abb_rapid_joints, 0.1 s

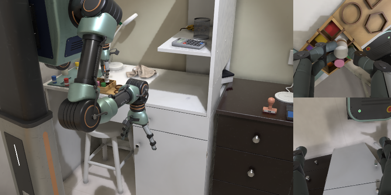R joints -40 9 128 7 -88 -85, 204 -261 762, 0 0 -100, 0 100 0, 126, tips 0 -75 146, 12 74 147, -12 74 147. L joints 25 -4 81 -3 -106 54, 548 207 847, 1 -1 -100, -59 -80 0, 18, tips 0 18 145, 12 -17 146, -12 -17 147. Torso joints 749. Base. Camera -643 -900 1462, 74 52 -43, 57 -82 -2
T_ROB_R: MoveAbsJ [-40.0,8.7,128.5,6.7,-88.1,-84.6], vmax, fine, tool0;
T_ROB_R: g_MoveTo 126.1;
T_ROB_R: Set_thumb [0.0,-74.9,145.6];
T_ROB_R: Set_index [11.5,73.6,146.7];
T_ROB_R: Set_middle [-11.5,73.6,146.7];
T_ROB_L: MoveAbsJ [25.3,-4.1,81.0,-3.4,-105.8,54.3], vmax, fine, tool0;
T_ROB_L: g_MoveTo 17.6;
T_ROB_L: Set_thumb [0.0,17.7,145.3];
T_ROB_L: Set_index [11.5,-16.7,146.1];
T_ROB_L: Set_middle [-11.5,-17.3,146.7];
Set_torso [749.4];
Set_base [0.0,0.0,0.0];

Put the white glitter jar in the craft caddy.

T_ROB_R: MoveAbsJ [-40.0,8.8,128.4,6.8,-88.1,-84.5], vmax, fine, tool0;
T_ROB_L: MoveAbsJ [25.0,-3.9,80.6,-2.8,-105.1,54.4], vmax, fine, tool0;
T_ROB_L: g_MoveTo 2.7;
T_ROB_L: Set_thumb [0.0,6.8,141.4];
T_ROB_L: Set_index [11.5,-8.7,143.3];
T_ROB_L: Set_middle [-11.5,-8.5,143.7];
Set_base [0.1,0.1,0.0];
